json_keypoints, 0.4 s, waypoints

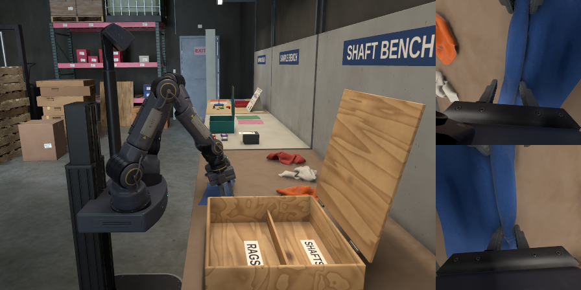R 458 -68 821, 29 -3 -96, 96 1 29, 25. L 460 76 832, 49 0 -87, -87 -1 -49, 48. Base. Camera 410 -1436 1374, 0 97 -23, 100 -1 -1
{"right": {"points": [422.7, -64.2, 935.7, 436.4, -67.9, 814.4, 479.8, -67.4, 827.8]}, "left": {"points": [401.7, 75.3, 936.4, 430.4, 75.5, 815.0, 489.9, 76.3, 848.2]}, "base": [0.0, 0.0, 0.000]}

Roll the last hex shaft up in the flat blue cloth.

{"right": {"points": [387.6, -61.1, 924.9, 444.4, -66.9, 818.8, 461.2, -66.1, 829.7]}, "left": {"points": [428.7, 76.3, 944.1, 423.7, 76.6, 819.5, 489.9, 77.0, 835.4]}, "base": [0.0, -0.1, 0.000]}
